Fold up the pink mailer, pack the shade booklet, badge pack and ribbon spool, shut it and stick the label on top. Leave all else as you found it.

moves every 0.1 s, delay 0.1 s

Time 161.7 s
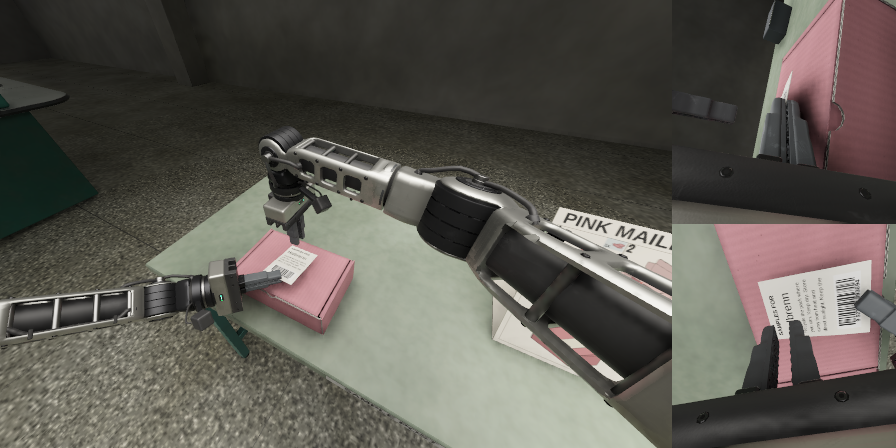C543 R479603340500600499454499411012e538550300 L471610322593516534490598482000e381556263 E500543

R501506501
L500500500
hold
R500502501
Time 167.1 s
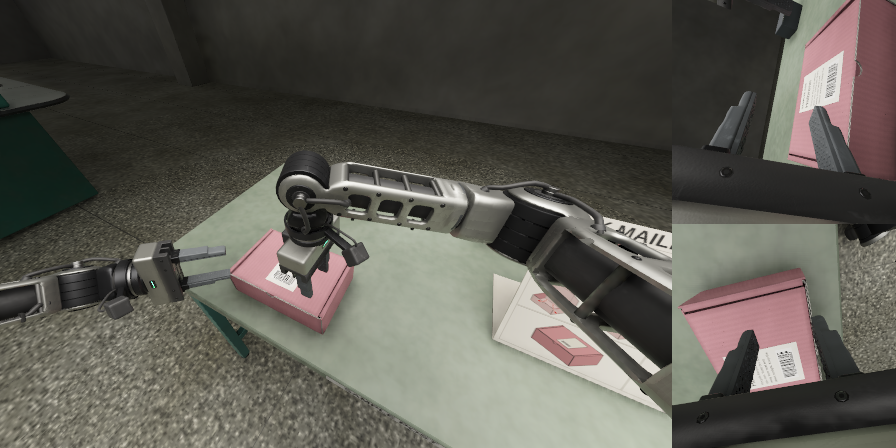C543 R491597310500600500454500411050e562553301 L447595320593516534490598482050e372543249 E500543

done
